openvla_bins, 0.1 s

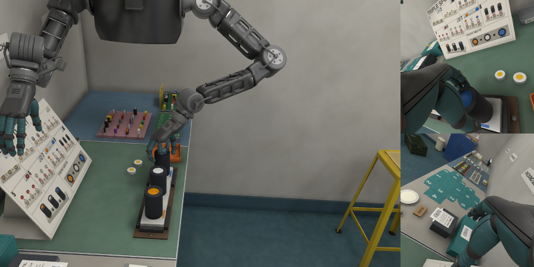R -425 12 892, -5 87 48, -3 48 -88, 96, tips 15 -12 123, 21 106 124, 4 106 125, -13 107 122. L -134 75 1290, -4 87 48, 83 -24 50, 69, tips 15 -5 124, 24 -88 125, 6 -89 126, -10 -40 66. Base. Camera 1626, 5 -87 -48

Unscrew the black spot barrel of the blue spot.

128 128 128 128 128 128 255 128 128 128 128 128 128 128 128 128 128 128 128 128 128 128 126 153 142 182 128 128 128 128 128 128 128 128 128 128 128 128 128 128 128
